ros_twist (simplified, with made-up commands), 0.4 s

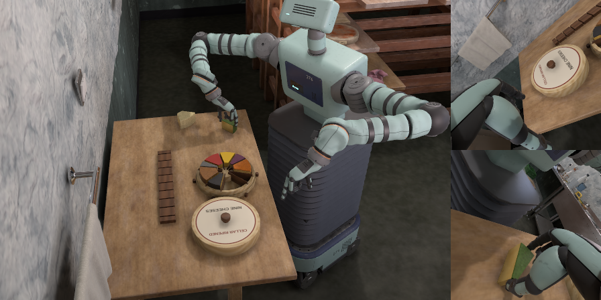R 348 -182 65, 0 0 -100, -37 93 0, 35, tips 13 10 105, 13 78 106, 5 36 59. L 521 369 196, 0 0 -100, -98 18 0, 55, tips 13 6 104, 13 -85 105, 6 -37 62. Base. Camera 1239 998 1098, -47 -63 -62, -79 61 -2

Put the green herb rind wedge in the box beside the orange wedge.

right_twist: {linear: {x: 0.009, y: 0.014, z: 0.027}, angular: {x: 0.00, y: 0.00, z: 0.00}}
right_gripper: {position: 0.020}
right_thumb: {thumb_x: 0.000, thumb_y: 0.000, thumb_z: 0.000}
right_index: {index_x: 0.000, index_y: 0.000, index_z: 0.000}
right_middle: {middle_x: 0.000, middle_y: 0.000, middle_z: -0.007}
left_twist: {linear: {x: 0.000, y: 0.000, z: 0.000}, angular: {x: 0.00, y: 0.00, z: 0.00}}
left_gripper: {position: 0.055}
left_thumb: {thumb_x: 0.000, thumb_y: 0.000, thumb_z: 0.000}
left_index: {index_x: 0.000, index_y: 0.000, index_z: 0.000}
left_middle: {middle_x: 0.000, middle_y: 0.000, middle_z: 0.000}
cmd_vel: {linear: {x: 0.000, y: 0.000}, angular: {z: 0.000}}
